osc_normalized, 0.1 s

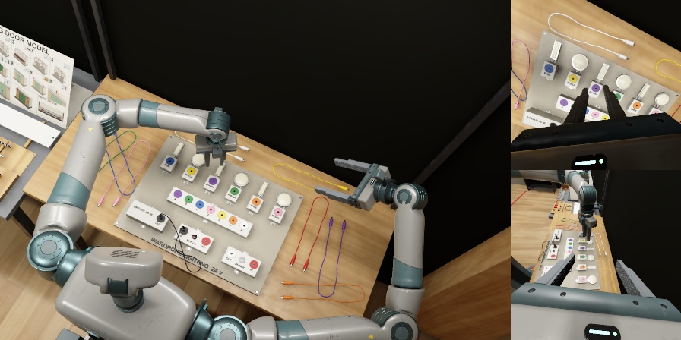R 628 -310 388, 14 80 -58, 98 -17 0, 100. L 623 53 139, 1 1 -100, 54 -84 0, 37. Base. Camera -93 -246 1751, 42 9 -90, 42 -90 11

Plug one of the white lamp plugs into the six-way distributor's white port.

[0.000, 0.000, 0.000, 0.000, 0.000, 0.000, -0.56, 0.042, -0.019, 0.006, -0.103, 0.087, 0.160, 0.43, 0.000, 0.000, 0.000]
